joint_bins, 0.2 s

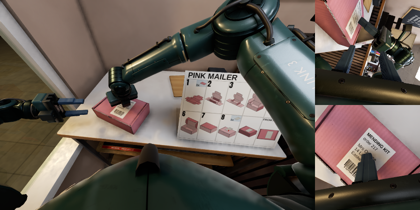R joints 112 -8 -119 87 89 -50 72, 472 134 97, 39 19 -90, 43 -90 -1, 0. L joints 26 85 -43 102 -13 60 -10, 407 276 156, 20 -96 -20, 5 -20 98, 50. Torso joints 339. Base. Head -4 47. Camera 109 -5 466, 68 -4 -73, -6 -100 0

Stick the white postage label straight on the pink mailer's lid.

125 125 125 128 124 131 134 0 128 128 128 128 128 128 128 116 128 128 128 128 128 128
